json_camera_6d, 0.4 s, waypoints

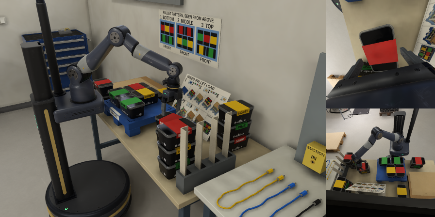R 43 12 1423, -7 93 37, 68 -23 70, 110. Base. Camera 841, -2 -90 -44
{"arm": {"position": [0.043, 0.012, 1.423], "rotation": [-0.732, -0.298, 0.613, 0.678, -0.226, 0.699], "gripper": 0.110}, "base": [0.000, 0.000, 0.000]}

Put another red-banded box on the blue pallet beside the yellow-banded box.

{"arm": {"position": [0.047, 0.016, 1.417], "rotation": [-0.713, -0.296, 0.636, 0.698, -0.214, 0.683], "gripper": 0.110}, "base": [0.000, 0.000, 0.000]}
